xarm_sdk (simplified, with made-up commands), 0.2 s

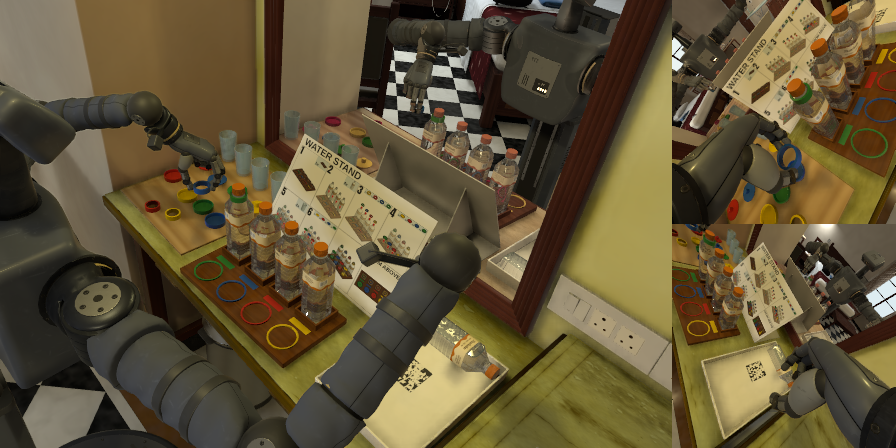R 442 -501 312, 0 0 -100, 82 57 0, 24, tips 15 20 124, 15 74 126, 6 44 74, -10 40 66, -22 39 60. L 481 159 179, 0 0 -100, -85 52 0, 34, tips 15 -21 124, 24 -71 126, 6 -70 125, -10 -40 58, -21 -39 53. Base. Camera -126 -820 966, 59 53 -62, 71 -70 7
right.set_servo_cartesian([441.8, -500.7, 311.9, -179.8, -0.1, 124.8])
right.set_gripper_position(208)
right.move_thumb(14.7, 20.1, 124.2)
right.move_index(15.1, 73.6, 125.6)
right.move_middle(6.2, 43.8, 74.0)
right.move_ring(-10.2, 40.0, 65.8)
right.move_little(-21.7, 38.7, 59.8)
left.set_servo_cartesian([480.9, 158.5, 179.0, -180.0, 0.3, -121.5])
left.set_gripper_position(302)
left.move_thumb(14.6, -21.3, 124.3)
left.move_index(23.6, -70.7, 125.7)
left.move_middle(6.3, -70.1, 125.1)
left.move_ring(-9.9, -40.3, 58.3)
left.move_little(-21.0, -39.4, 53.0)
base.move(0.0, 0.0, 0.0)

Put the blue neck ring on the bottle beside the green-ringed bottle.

right.set_servo_cartesian([441.7, -500.8, 311.8, -179.8, -0.2, 124.8])
right.move_thumb(14.7, 20.2, 124.2)
right.move_index(14.9, 73.4, 124.8)
right.move_middle(6.2, 43.8, 73.6)
right.move_ring(-10.3, 40.0, 65.8)
right.move_little(-21.4, 38.6, 59.9)
left.set_servo_cartesian([483.7, 134.4, 224.8, -180.0, 0.3, -116.5])
left.set_gripper_position(170)
left.move_thumb(15.7, -33.6, 121.5)
left.move_index(22.7, -63.7, 124.5)
left.move_middle(6.3, -64.4, 123.9)
left.move_ring(-9.5, -41.3, 56.7)
left.move_little(-20.5, -39.3, 52.1)
base.move(-0.1, 0.0, 0.0)
